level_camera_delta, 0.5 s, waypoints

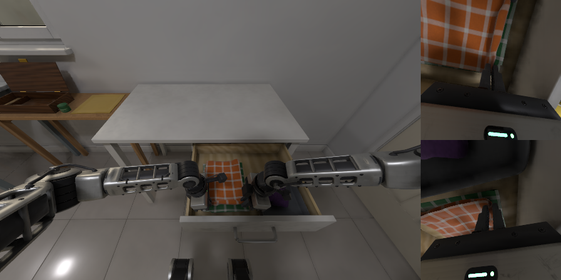R 130 547 212, -26 97 1, 0 1 -100, 10. L -7 547 212, 26 97 1, 0 1 -100, 4. Base. Head 0 45. Camera 591, 0 71 71, 100 0 0

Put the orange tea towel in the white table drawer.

R500501498499500500496 L500501497499500500496 B500500500 E500499
